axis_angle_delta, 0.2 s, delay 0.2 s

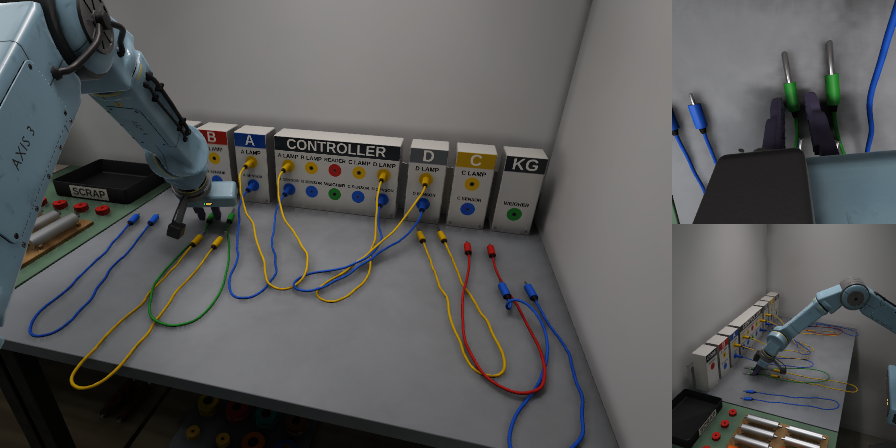R 730 202 842, 49 14 -86, 29 -96 1, 21. Base. Camera 38 -249 1238, 86 21 -47, 24 -97 1

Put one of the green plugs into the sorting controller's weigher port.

position: 0.5 0.1 -0.8; rotation: 0.20 -0.97 -0.15 0.1
base: 0.0 0.0 0.0
